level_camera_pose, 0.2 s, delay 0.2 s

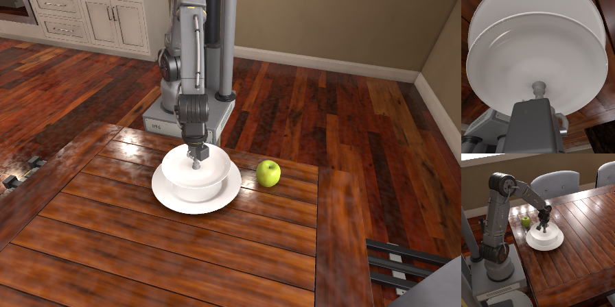R -73 564 605, 0 100 0, -71 0 -71, 0. Base. Camera 637, 3 64 76, 100 -5 0
R482641401500600500429500429000 B500500500

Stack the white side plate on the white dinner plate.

R481655401500600500429500430000
